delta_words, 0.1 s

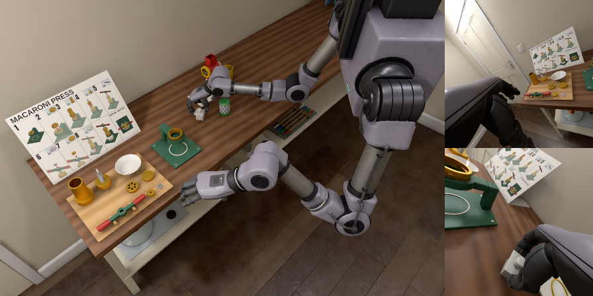R -138 990 1098, 0 100 0, -98 0 18, 41, tips 15 18 124, 23 74 125, 5 73 125, -11 40 58, -27 38 54. L -75 772 504, -27 96 11, 96 28 -7, 96, tips 15 12 123, 26 -105 124, 5 -106 125, -16 -106 122, -40 -102 103. Base. Camera 1854, -2 75 66, 100 3 0

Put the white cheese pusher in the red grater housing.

R right 1 up 20 tipaway 0 close 15t502520496i499490498m500489497r500500499l500500499 L right 0 B500500500
